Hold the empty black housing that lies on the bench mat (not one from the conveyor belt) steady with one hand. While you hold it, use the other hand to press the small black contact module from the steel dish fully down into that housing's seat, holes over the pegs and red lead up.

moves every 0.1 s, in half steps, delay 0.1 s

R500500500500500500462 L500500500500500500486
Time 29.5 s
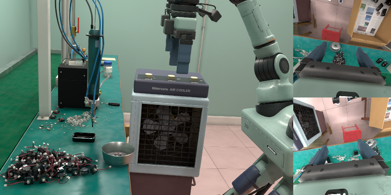C517 R526542525500600500510500400094e588484567 L524542459500600500510500400094e599486451

R494508495499500504500 L494508500500506500500
R483520489499500510500 L486520504500518500500
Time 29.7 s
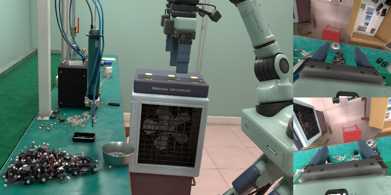C517 R525542525500600500510500400061e588484567 L524542459500600500509500400080e599486451

R470536480499502520500 L475538505500532500500
R456550471498502527500 L464552506500544500500
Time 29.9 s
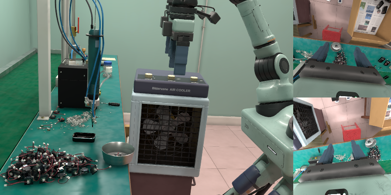C517 R523545524495600500510500400056e588484567 L522545460500600500500500400080e597487451

R449560464497502534500 L458562506500550500500
R446564462497502537500 L455568506500554500500
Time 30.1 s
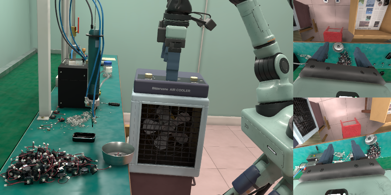C517 R519550521485599499509500400056e587484566 L519551460500600500485500401080e593489451

R446564462497502537500 L454568508500556500500
R446564462497502537500 L452568507500556500500
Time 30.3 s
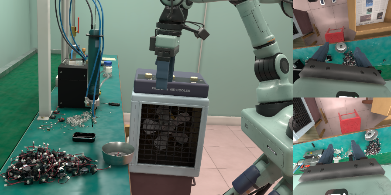C517 R514556517473596499508501400056e586484564 L514557461500600500468500405080e588492452

R444564461497502537500 L454568508500556500500
R444562461497502537500 L454568508500556500500
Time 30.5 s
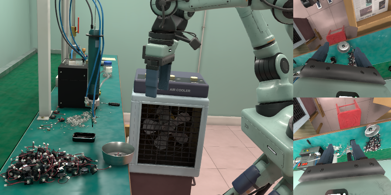C517 R509562514462593498507501400056e585485561 L510563461501600500452500412080e584496452

R446562462497502537500 L454568508502556501500
R446562462497502537500 L454568508502556501500
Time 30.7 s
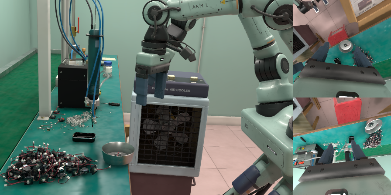C517 R504568510452588498506501400056e583486557 L506569462501600500437501422080e579500453

R446562462497502537500 L452568507500556503500
R446560462497502537500 L454568508499556502500
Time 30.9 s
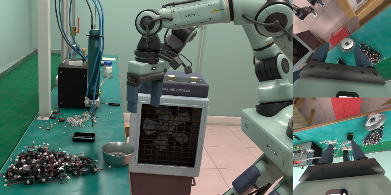C517 R499574507442582498506501400056e581488551 L502575463500600500424501435080e575505453

R449560462496502539500 L454568508499556502500
R449560462496502539500 L454568508500556500500
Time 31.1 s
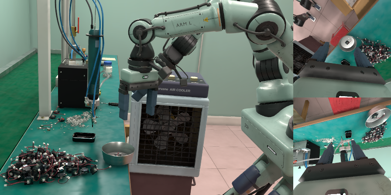C517 R494579504433575498505501400056e580491543 L498582464500600500414500449080e571510454

R450558463497502537500 L454566508500554500500
R449554464497502534500 L455564506500552500500
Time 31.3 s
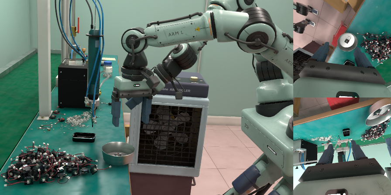C517 R490585500425567497504501400056e578495534 L493588464501600500406501465080e566517455

R456546468497500531500 L462554507500546500500
R465536476498500524500 L472542505500536500500
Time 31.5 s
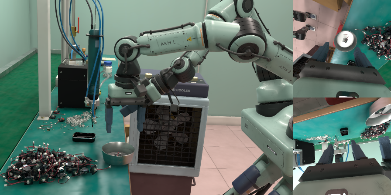C517 R485589497419559497504501400056e575501529 L490593465501600500402501480080e563523457

R480522483497500516500 L482526503500522503500
R489508491 L492512501500510503500
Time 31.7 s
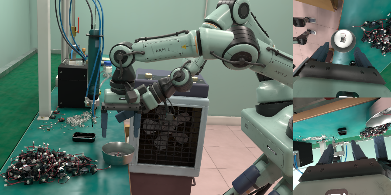C517 R483592495416554497504500400056e572504527 L488596465501600500401501488080e561527458

hold
hold
